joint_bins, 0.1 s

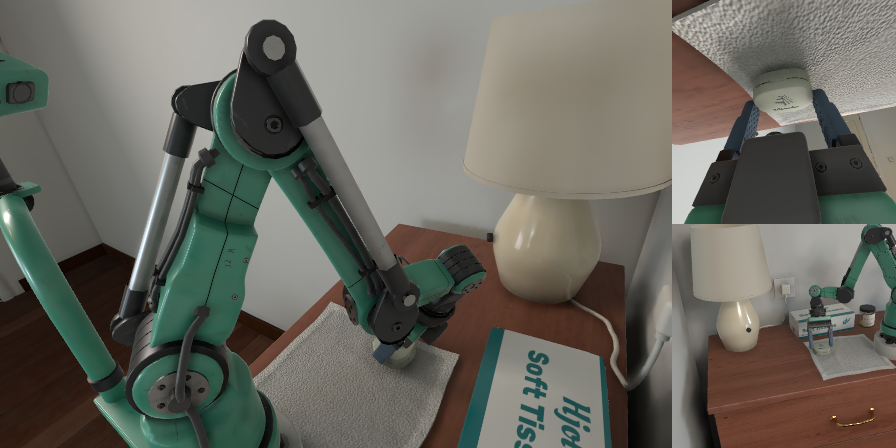R joints 32 32 159 27 103 68, 243 -59 32, 6 50 -87, -99 12 0, 56. Camera -71 -238 406, 69 57 -45, 58 -81 -13

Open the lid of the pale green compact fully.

124 119 123 122 122 129 155
